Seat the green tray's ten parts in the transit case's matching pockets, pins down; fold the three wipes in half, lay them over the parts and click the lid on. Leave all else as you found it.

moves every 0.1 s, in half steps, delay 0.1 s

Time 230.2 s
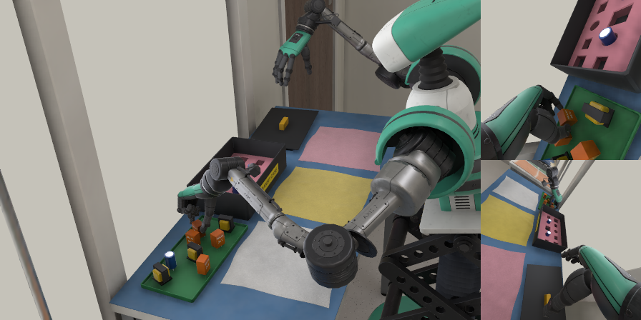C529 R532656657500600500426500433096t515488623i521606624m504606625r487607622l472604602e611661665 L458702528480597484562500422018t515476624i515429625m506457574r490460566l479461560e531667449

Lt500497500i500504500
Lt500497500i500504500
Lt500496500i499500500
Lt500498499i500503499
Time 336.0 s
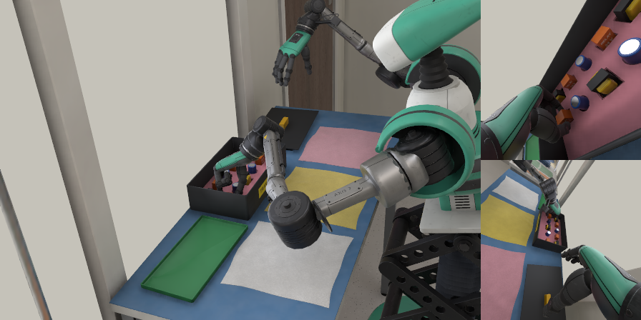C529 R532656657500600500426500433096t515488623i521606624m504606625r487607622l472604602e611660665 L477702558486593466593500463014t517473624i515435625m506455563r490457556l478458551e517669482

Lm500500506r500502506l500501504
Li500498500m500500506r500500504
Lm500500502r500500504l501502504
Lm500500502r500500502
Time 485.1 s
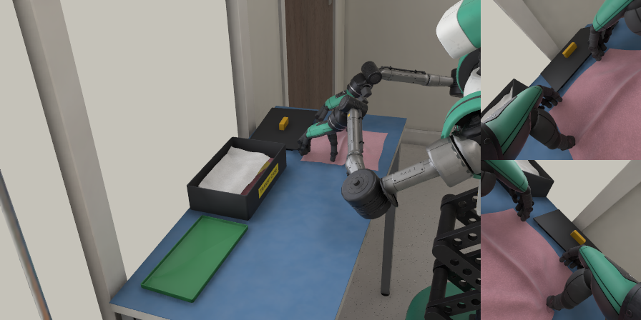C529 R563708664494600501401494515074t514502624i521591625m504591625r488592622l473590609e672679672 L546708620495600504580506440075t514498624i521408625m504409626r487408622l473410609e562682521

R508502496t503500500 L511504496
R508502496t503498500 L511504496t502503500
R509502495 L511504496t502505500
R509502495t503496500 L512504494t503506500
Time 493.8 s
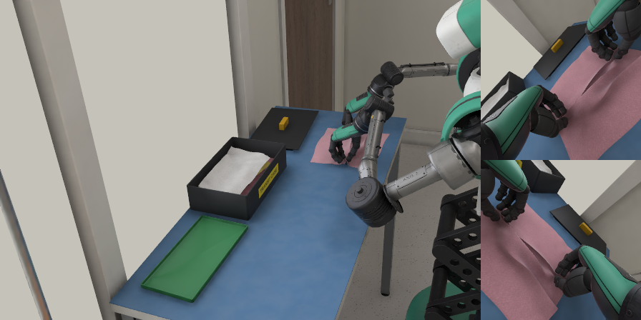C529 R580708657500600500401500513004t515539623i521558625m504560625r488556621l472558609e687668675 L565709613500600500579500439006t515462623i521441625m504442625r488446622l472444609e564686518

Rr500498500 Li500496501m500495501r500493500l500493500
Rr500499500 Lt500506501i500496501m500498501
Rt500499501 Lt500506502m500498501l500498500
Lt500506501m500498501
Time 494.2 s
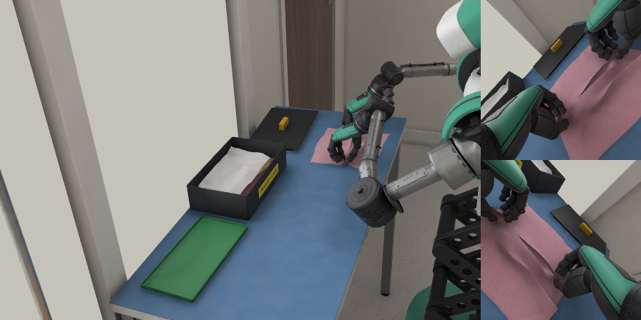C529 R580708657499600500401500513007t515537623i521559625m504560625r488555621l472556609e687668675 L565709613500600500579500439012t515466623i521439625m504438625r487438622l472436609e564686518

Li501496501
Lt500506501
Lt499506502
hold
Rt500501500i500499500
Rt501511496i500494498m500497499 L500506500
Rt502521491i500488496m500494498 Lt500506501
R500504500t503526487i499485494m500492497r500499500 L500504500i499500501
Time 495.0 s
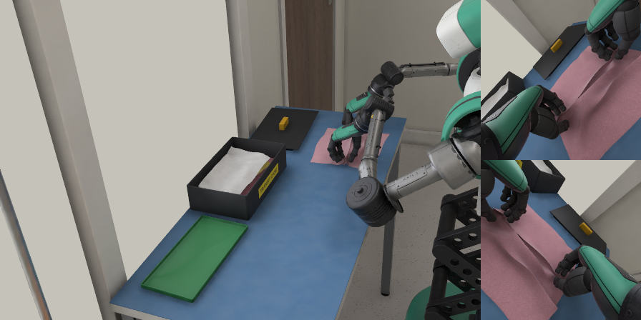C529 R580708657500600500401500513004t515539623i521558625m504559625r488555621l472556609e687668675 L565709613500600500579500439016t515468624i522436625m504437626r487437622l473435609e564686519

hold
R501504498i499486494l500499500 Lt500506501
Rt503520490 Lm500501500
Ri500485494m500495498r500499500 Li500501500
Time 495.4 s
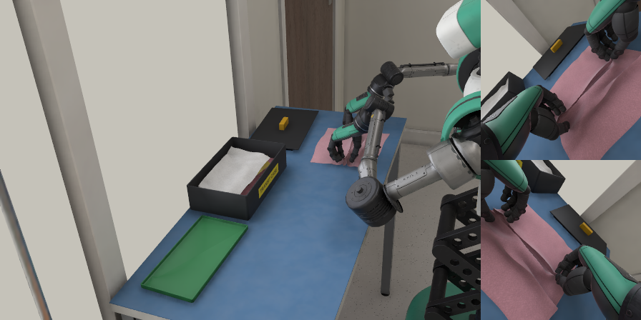C529 R580709657500600500401500513000t515546621i521557624m504555623r488554621l472556609e687668675 L566708613500600500579500438020t515471625i521437626m504436626r487437622l473435609e564686519

R501506498t503520490 Lt500502500
R501506498
Rt503520490l500499500 Lt500501500i500501499
hold
Rm501495498 Lt500499500
R502504497
Lt500499500
R501506498 Lt501498500
Lm500501499
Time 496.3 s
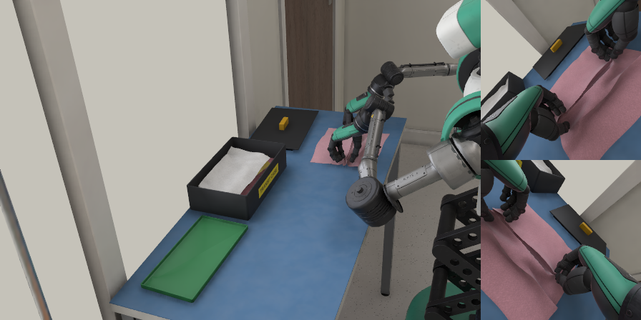C529 R580709657500600500401500514000t516547621i523557624m504555624r488553621l472555609e687668675 L566709613500600500579500438018t515471625i521438625m504437626r487437622l473435609e564686519

hold
R501504498 Lt500498500
Lt500498500
R501506498 Lt500497499
hold
hold
L497502500
hold
R501504498 L497504500t501497499
Lt501498500
hold
L498504499
R501506498 Li500499500
Lt500498500
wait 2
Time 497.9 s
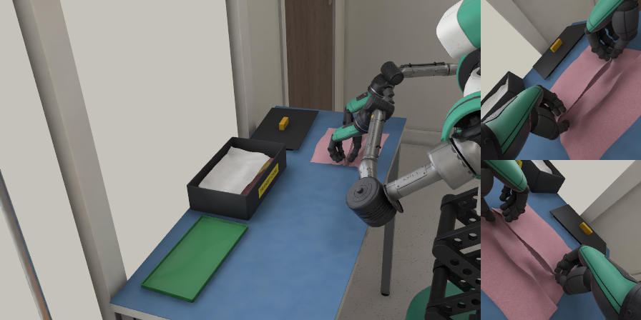C529 R580709657500600500401500514000t516547621i523557624m504555624r488553621l472555609e687668675 L566709613500600500579500438015t515468624i521437625m504438625r487437622l473435609e564686518

Lt500499500
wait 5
Lt499500500
hold
L499502502
R501504498
L498504499
R501506498 L498504499
hold
Lt500501499
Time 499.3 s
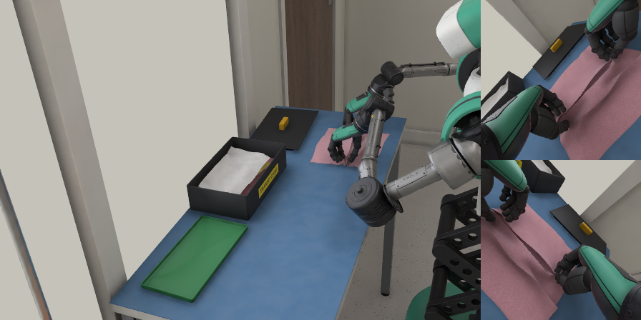C529 R580709657500600500401500513000t516547621i523557624m504555624r488553621l472555609e687668675 L566709613500600500579500438015t515468624i521437625m504438625r487437622l473435609e564686519

hold
Lt500501500
R501504498
L498504499
hold
R501506498
Li500500501
hold
Lt499501501
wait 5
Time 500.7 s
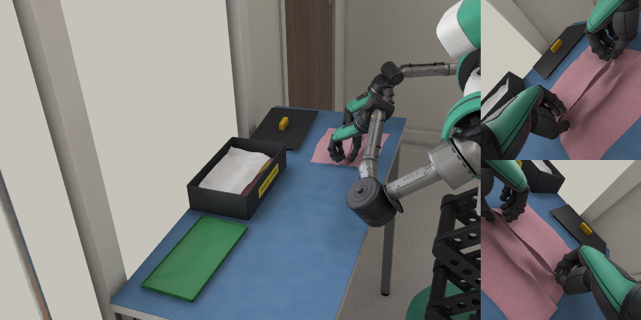C529 R580709657500600500401500513000t516547621i523557624m504555624r488553621l472555609e687668675 L566709613500600500579500438015t515469625i521438626m504438625r487437622l473435609e564686518

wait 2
L500500500t499503500i500496500m500497501r500497500l500498500
L498498499t499508499i500492499m500493500r500494500l500494500
L497498498t499509499i500491499m500494500
L495496494t500505500i500495500
L497498490t501500500i500500501
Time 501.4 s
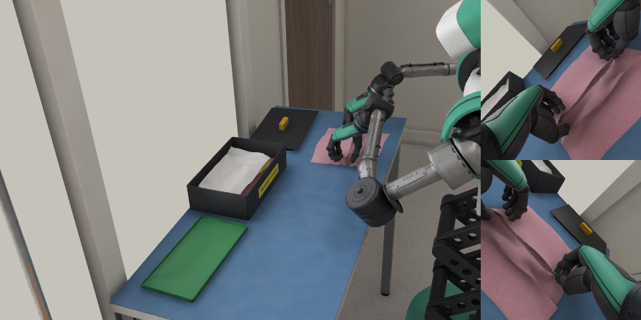C529 R580709657500600500401500513000t516547621i523556624m504555624r488553621l472555609e687668675 L565708613500600500579500439030t514476624i521430625m504432625r487432622l473430609e564686518

L497500490i500502500
L499502494i500502500
L500502497
L500502500
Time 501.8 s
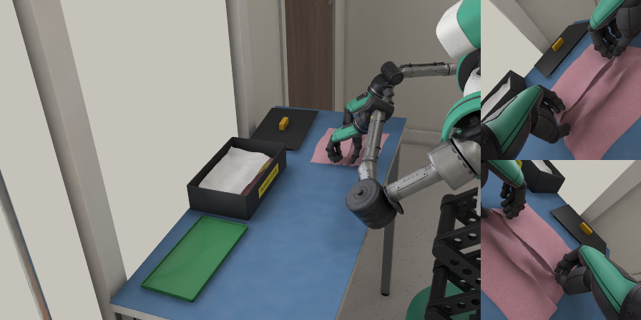C529 R580709657500600500401500513000t516547621i523557624m504555624r488553621l472555609e687667675 L565708611500600500579500439028t515475624i521432625m504432625r487432622l473429609e564686517

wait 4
L500502500
L500504500
L500506500
hold
hold
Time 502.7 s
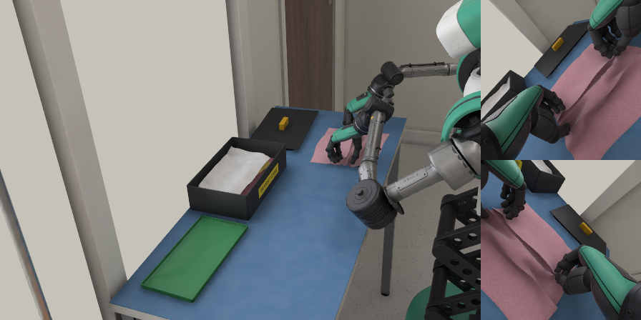C529 R580709657500600500401500513000t516547621i523557624m504555624r488553621l472555609e687667675 L565709611500600500579500439028t515475624i521432625m504432625r487432622l473429609e564686516

hold
Lt500500501
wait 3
Lt500494500i500505500m500504500r500506500l500505500
L500504500
Lt500494500i500506500m500504501r500506500l500505500
Lt501492499i500506500m500504500r500506500l500505500
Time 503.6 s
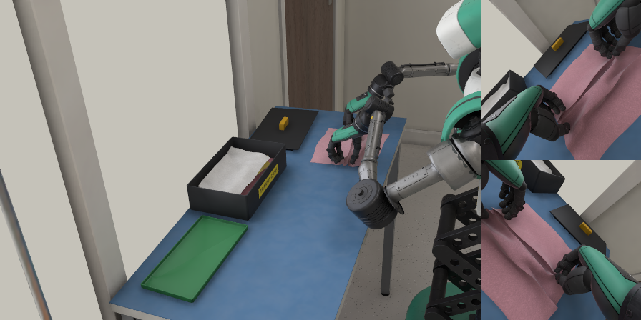C529 R580709657500600500401500514000t516547621i523557624m504555624r488553621l472555609e687668675 L565708611501600500579499439023t514473625i521435626m504435625r487436622l472433609e564686517

Lt501492499i500506500m500505500r500506500l500505500
L497504500t501491499i500506500m500506500r500506500l500505500
Lt500492499i500506500m500505500r500506500l500505500
Lt500493499i500507499m500505500r500506500l500505500
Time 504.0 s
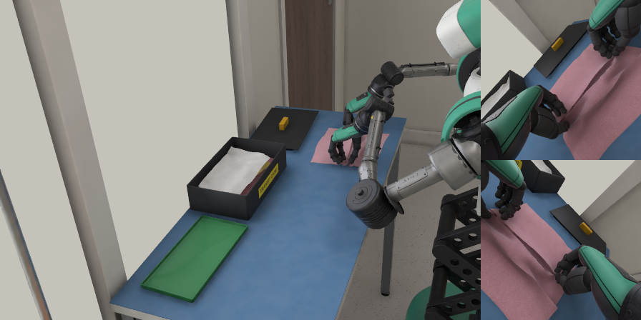C529 R580709657500600500401500514000t516547621i523557624m504555624r488553621l472555609e687668675 L565708611500600500579500439013t515468625i521441626m504440625r487443622l472439609e564686517

Lt500495500i500508499m500506500r500506500l500505500
Lt500496500i500508499m500505500r500506499l500505500
Lt500496500i500503499m500506500r500505499l500505500
Lt500493500m500506500l500506500
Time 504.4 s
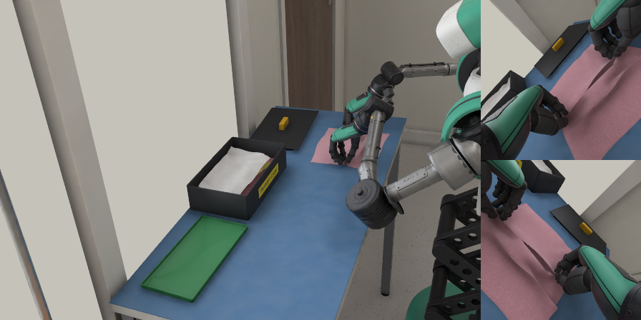C529 R580709657500600500401500513000t516546621i523557624m504555624r488553621l472555609e687668675 L565708611500600500579500439001t515462625i521446627m504446626r487450622l472445609e564686517

Lt500494499i500502499m500502499r500501500
Lt501484494i499511496m500506496
L502506497t503472488i498518493m501509495
L501504498t504464482i497521490m501512494
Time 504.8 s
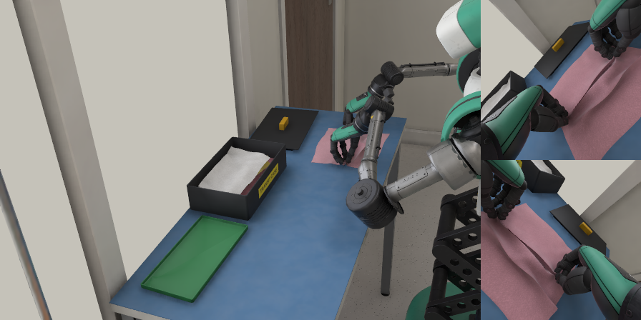C529 R580709657500600500401500513000t516546621i523557624m504555624r488553621l472555609e687668675 L565708611500600500579500439000t515462626i522449626m504447626r487453621l472451609e564686517

hold
hold
hold
Lt505466483
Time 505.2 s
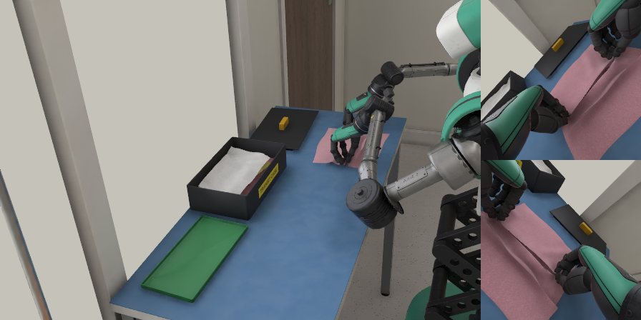C529 R580709657500600500401500514000t516546621i523557624m504555624r488553621l472555609e687668675 L565708611500600500579500438000t514460625i522449626m503449626r487453621l472451609e564686517

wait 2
R501504498
L500502497
R501500498 L500500497
R501498498 L500496497
R501494498 L498494499
R501490498501500498500i497485494 L498492499
R500488500 L500490500
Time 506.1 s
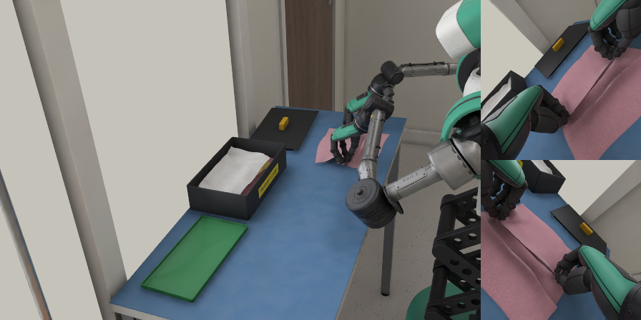C529 R581708657500600500401500513000t516547621i523557625m504555624r488553621l472555609e687667675 L565707611500600500579500439000t514460625i522449626m503450625r487453621l472451609e564686517

R502490501 L500488500
R502490501t504520489i499484494r500499500 L499488502
R501486498 L497486500
R500482500m500494498 L498484499
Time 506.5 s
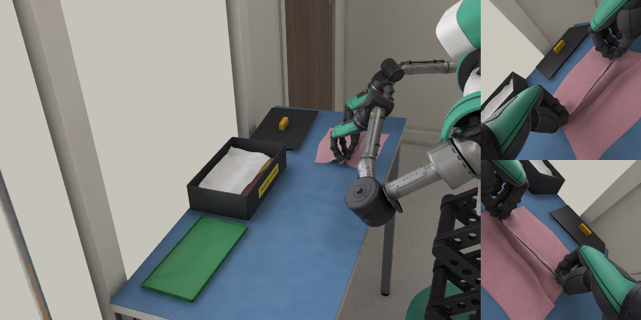C529 R581706657501600500401501513000t515546621i521557625m504555624r488552621l472555609e687666675 L565705611500600500579500439000t514460625i522449626m503450625r487453621l472451609e564685518

R502482501t503521489l500499500 L500484500
R503484500 L500484500
R501486498i498484493 L497486500
R500488500t503522489r500499500 L498490499
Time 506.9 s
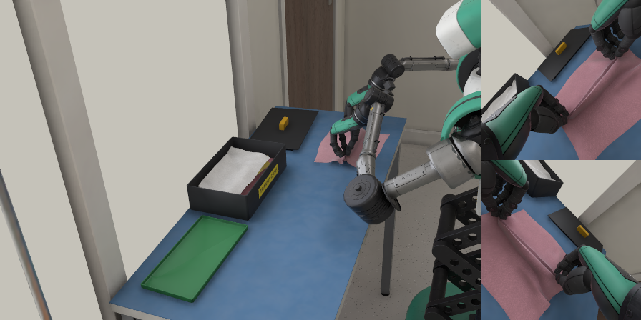C529 R581702657501600500401501514000t515546621i521556625m504554624r488552621l472554609e686665676 L564702611500600500579500439000t514460625i522449626m503449625r487453621l472451609e563684519

R500492500 L500494500
hold
L500498500
Ri500483493
hold
Rm501494497
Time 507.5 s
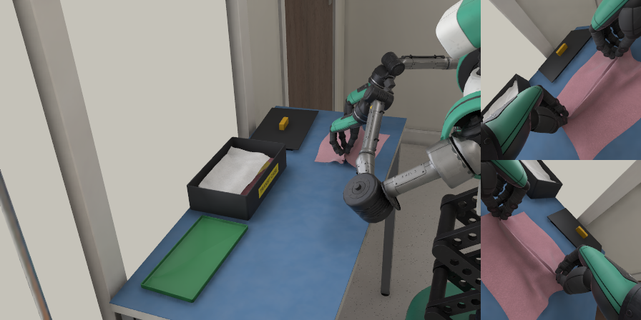C529 R581701657501600500401501513000t514547622i519557625m504555624r488551621l472554609e686665676 L564701611500600500579500439000t514460625i522449626m503449625r487453621l472451609e563684519

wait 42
R500496500 L500498500
R500494500 L500494500
R500490500 L500490500
R500486500 L500484500
R501480498 L500482500
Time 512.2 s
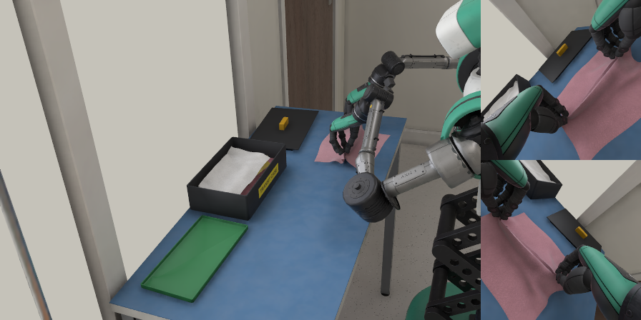C529 R581700657501600500401501514000t514547622i519557625m504555624r488551621l472554609e686664676 L564700612500600500579500439000t514460625i522449626m503450625r487453621l472451609e563683520

R501478498 L500480500
R501478498 L500480500
R500480500 L499478502
R500480500 L499480502
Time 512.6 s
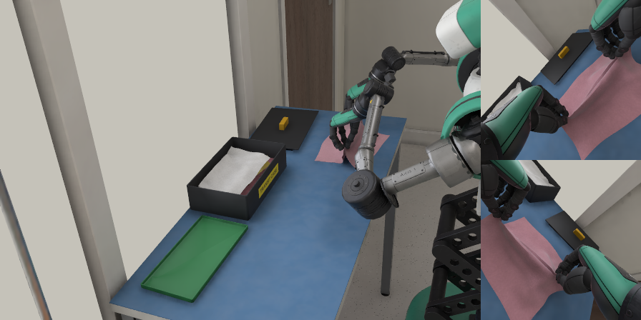C529 R581696656501600500401501514000t514547622i519557625m504555624r488551621l472554609e685663677 L564696612500600500579500439000t514460625i522449626m503450625r487453621l472451609e562682521

R500482500 L499482502
R501488498 L500488500
R500492500 L500492500
hold
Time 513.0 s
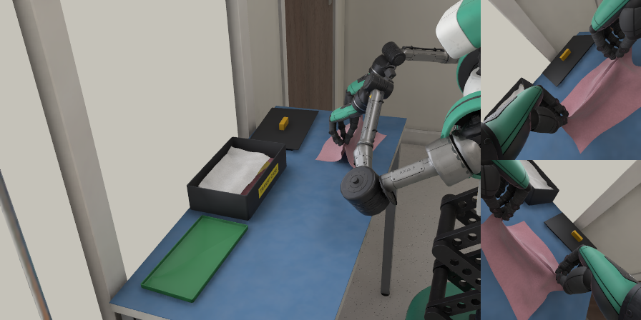C529 R581692656501600500401501514000t514547622i519557625m504555624r488551621l472554609e685662677 L564692612500600500579500438000t514460625i522449626m503450625r487453621l472451609e562681523

hold
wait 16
L503500500
R501500498 L503504500
L503508500
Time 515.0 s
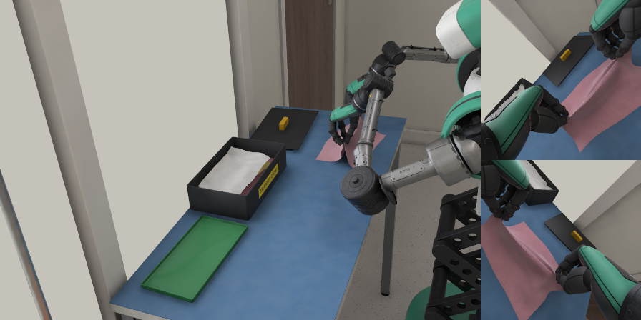C529 R581692656501600500401501514000t514547622i519557625m504555624r488551621l472554609e684662677 L564692612500600500579500439000t514460625i522449626m503450625r487453621l472451609e562680523

R503502500 L503514500
R502504501 L504518498
R500506500500500503500 L504522498
R501506498 L506522499
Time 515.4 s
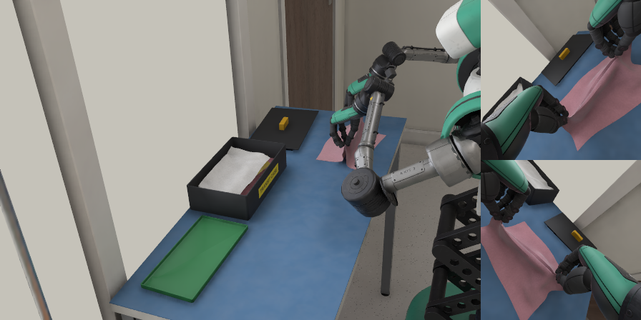C529 R581693656501600500401501513000t514547622i519557625m504555624r488551621l472554609e685662677 L565695612500600500579500439000t514460625i522449626m503450625r487453621l472451609e562682522

R501506498 L506520499
R501506498 L506520499e501502493
R501506498 L504522498
L503520500
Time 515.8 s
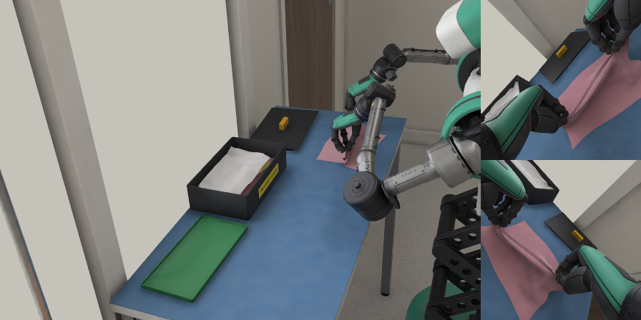C529 R581694656499600500401499514000t514547622i519557625m504555624r488551621l472554609e686663677 L566699612500600500579500438000t514460625i522449626m503450625r487453621l472451609e563683521

R502502501 L503516500
R502502501 L503510500
L501506498
hold
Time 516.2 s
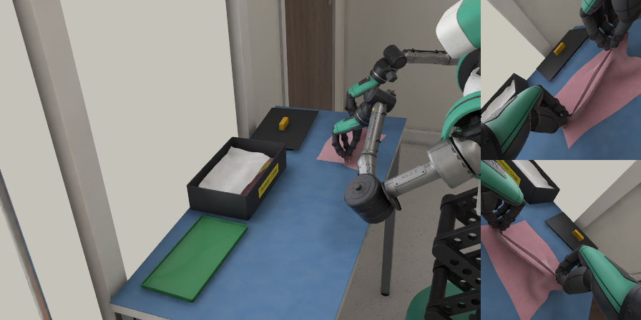C529 R581695656499600500401499514000t514547622i519557625m504555624r488551621l472554609e686663676 L566703612500600500579500439000t514460625i522449626m503450625r487453621l472451609e563684520

hold
L500500500
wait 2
Lt504471487i497516493m501506497r500497501l500498500
Lt503491495i498500498m501493499r499486502l498488502
Lt501516500i500481500m501481500r499475502l499477501
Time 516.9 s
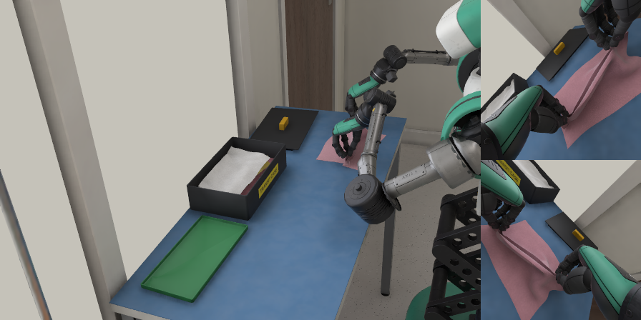C529 R582695656499600500401499514000t514547622i519557625m504555624r488551621l472554609e686663676 L566703612500600500579500439000t514460625i522449626m503449625r487452622l472451609e564684519

Lt502524500i500477500m501477500r500476501l500476500
Lt501528501i500480500r501486499l502484499
Lt500514500i500488499m500490500r501493498l502492499
Lt500504500r501496498l501495499
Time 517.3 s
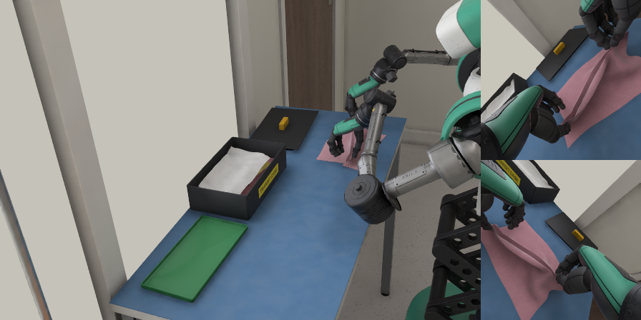C529 R581695656499600500401499514000t514547622i519557625m504555624r488551621l472554609e686663676 L566703612500600500579500439037t515479625i521427626m504427625r487427623l471426610e564684519

Li500498500r500497499
hold
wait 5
L501498498
L501492498
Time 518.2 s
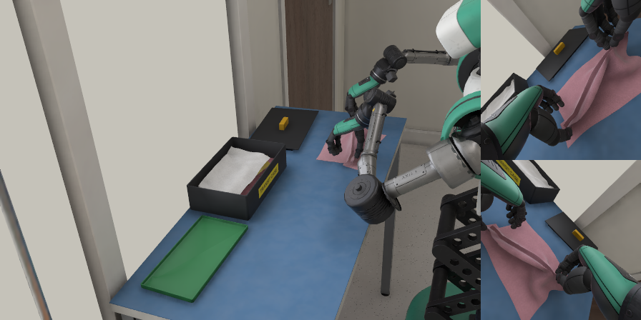C529 R582695656499600500401499514000t514547622i519557625m504555624r488551621l472554609e686663676 L566703612500600500579500439045t515484625i521423625m504423625r487423621l472421609e563684519

L500486500
L502482501
L500482500
L500484500
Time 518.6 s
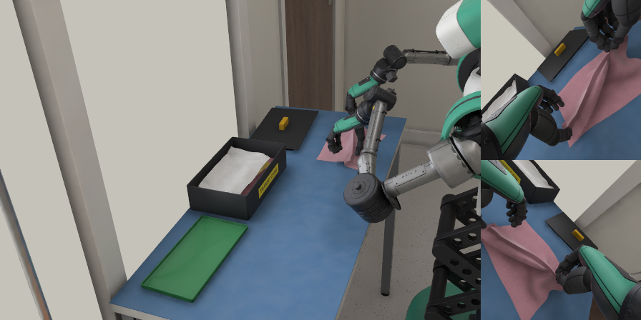C529 R582695656499600500401499514000t514547622i519557625m504555624r488551621l472554609e686663676 L566701612500600500579500439045t515484625i521423625m504423625r487423621l472421609e563684520

L500490500
hold
L500498500
hold
hold
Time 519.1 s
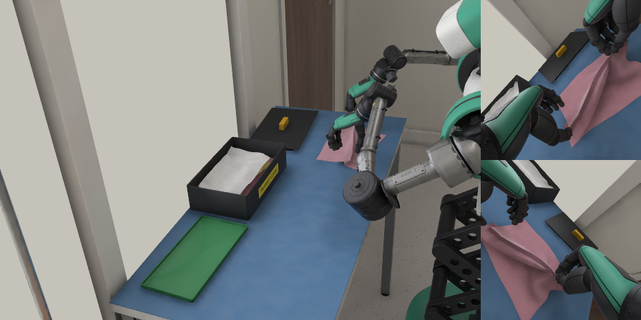C529 R582695656499600500401499514000t514547622i519557625m504555624r488551621l472554609e686663676 L566699612500600500579500439045t515484625i521423625m504423625r487423621l472421609e563683521

hold
L497502498500498503500t500505500i500495500m500495500r500495500l500495500
L494504498t500510500i500489500m500489500r500489500l500489500
L492504497502498501500t500515500i500485500m500485500r500484500l501489499
L492504497502498501500t500517500i500485500m500483500r500485500l501489497
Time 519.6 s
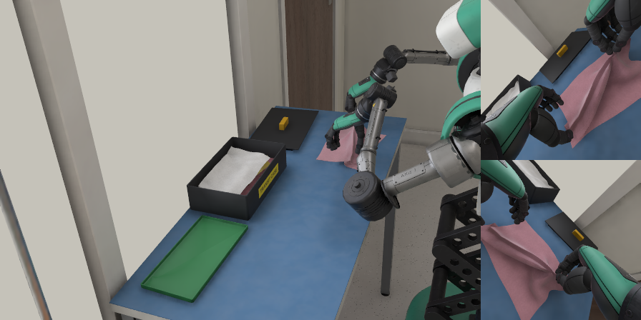C529 R582695656499600500401499514000t514547622i519557625m504555624r488551621l472554609e686663676 L566699612499600500579501439059t515490625i521416626m504416625r487415622l472412609e563683521

L494504498502496501500t500515500i500486500m500485500r500485500l501491496
L493504499t500510499r500491500
L493504499502498501500l499493497
L492504497500498503500i500499500
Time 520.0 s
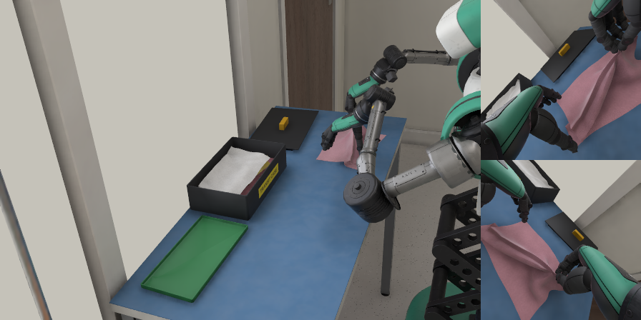C529 R582695656499600500401499514000t514547622i519557625m504555624r488551621l472554609e686663676 L564700611499600501581502441094t515508624i521399626m504399625r487399622l473403606e563684520

L494504498500498503500
L494504498502498501500
L491504498502498501500
L491504498502496501500
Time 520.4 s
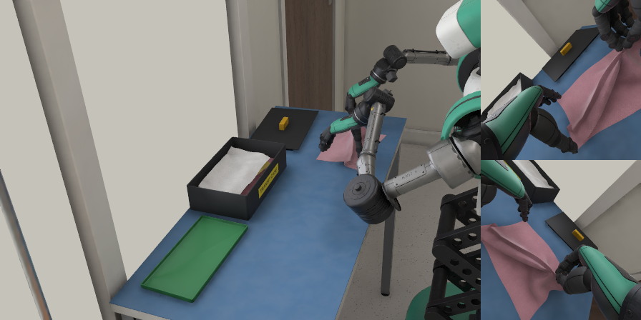C529 R582695656499600500401499514000t514547622i519557625m504555624r488551621l472554609e686663676 L562701611497600502581503442095t515508624i521398625m504398625r487398622l472399604e563684519

L492504497
L494506498502498501500
L494504498500498503500
L494504498
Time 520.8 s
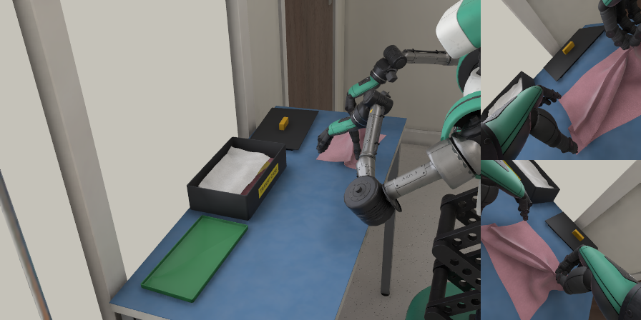C529 R582695656499600500401499514000t514547622i519557625m504555624r488551621l472554609e686663676 L561702611496600502583505444095t515508624i521398626m504398625r487398622l472399604e563684517

L491504498502498501500
L491504498502498501500
L494504498502498501500
L494504498502498501500
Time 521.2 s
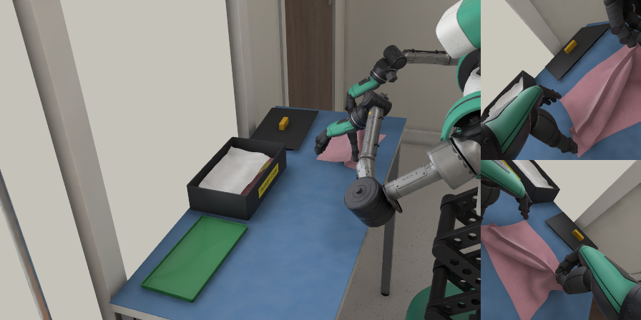C529 R581695656499600500401499514000t514547622i519557625m504555624r488551621l472554609e686663676 L559703610495600503583506445095t515508624i521398626m504398625r487398622l472399604e563685517

hold
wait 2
L500500500
L500502500
L498506499
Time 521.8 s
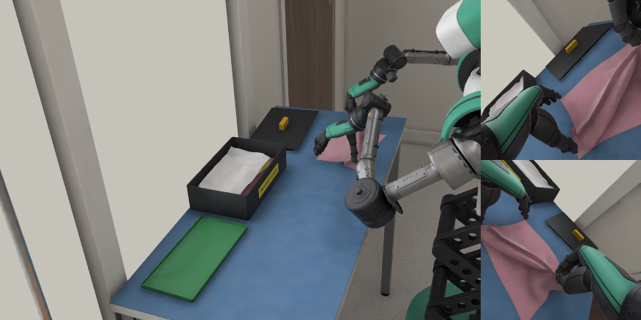C529 R582695656499600500401499514000t514547622i519557625m504555624r488551621l472554609e686663676 L558704610495600504584507446095t515508624i521398626m504398625r487398622l472399604e563685516

L498508499
L498510499
L500510500
L500510500500498500500
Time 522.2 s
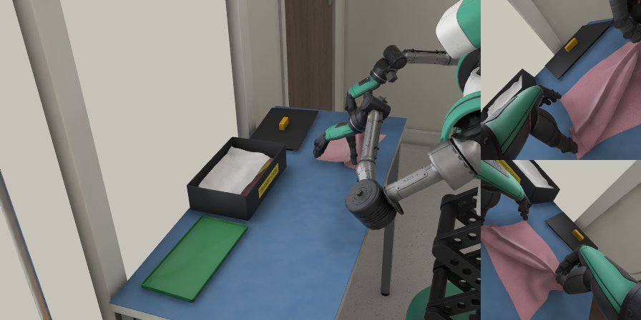C529 R582695656499600500401499514000t514547622i519557625m504555624r488551621l472554609e686663676 L558706610495600503584506446095t515508624i521398626m504398625r487398622l472399604e563685515

L500510500
hold
L500504500
hold
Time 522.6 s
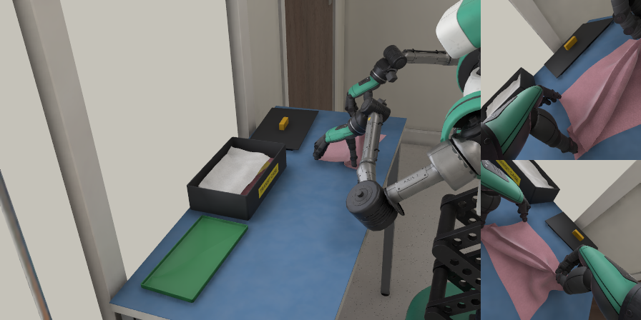C529 R582695656499600500401499514000t514547622i519557625m504555624r488551621l472554609e686663676 L558707610495600503584506446095t515508624i521398626m504398625r487398622l472399604e564686515

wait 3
L498500499
L498502499
L500502500
L502502501
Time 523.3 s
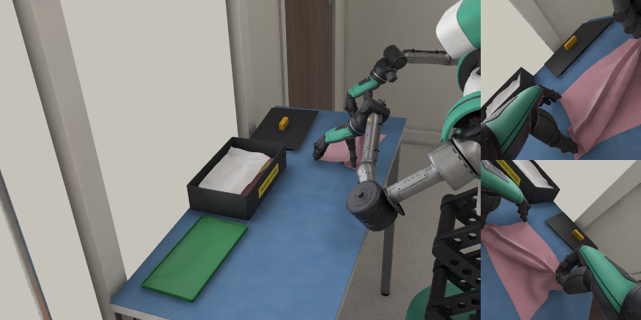C529 R582695656499600500401499514000t514547622i519557625m504555624r488551621l472554609e686663676 L558708610495600503584506446095t515508624i521398626m504398625r487398622l472399604e564686515

L502504501
hold
hold
L501502498t501500501
L506502495
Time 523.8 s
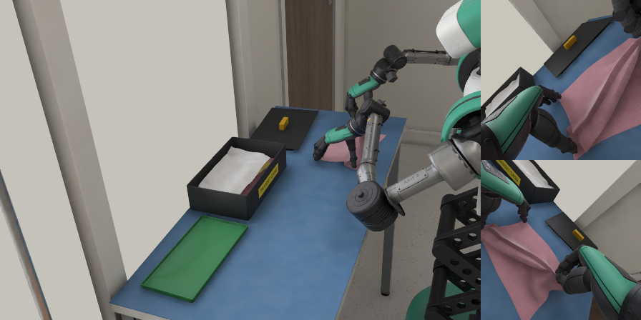C529 R582695656499600500401499514000t514547622i519557625m504555624r488551621l472554609e686663676 L558708610495600503584506446095t514508624i521398626m504398625r487398622l472399604e564686515

L512502494t502500500
L516502492
L519504492t502504499
L519504492
